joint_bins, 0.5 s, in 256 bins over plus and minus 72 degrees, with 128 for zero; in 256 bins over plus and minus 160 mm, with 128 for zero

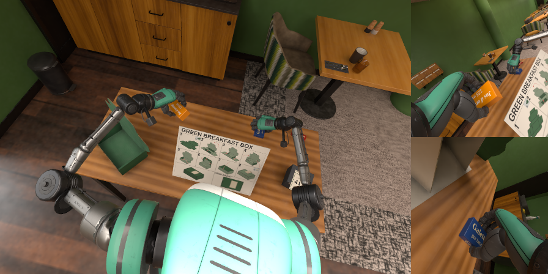R joints 54 32 -34 60 78 -71 -85, 633 -236 127, 33 -5 -94, 11 99 -1, 49, tips 16 13 124, 21 77 125, 4 76 125, -12 74 121, -27 72 109. L joints 57 68 -39 110 100 -48 -9, 518 183 365, 22 -39 -90, -68 60 -42, 41, tips 15 -18 124, 21 -74 126, 4 -75 125, -12 -75 122, -27 -71 110. Torso joints 305. Base. Camera 14 71 1065, 49 -2 -87, 12 -99 9

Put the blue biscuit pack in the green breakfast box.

142 134 135 147 131 109 158 91 128 128 128 128 128 128 128 128 128 128 128 128 128 128 128 128 128 128 128 128 128 128 70 128 128 128 128 128 128 128 128 128 128 128 128 128 128 128 128 128 128 128
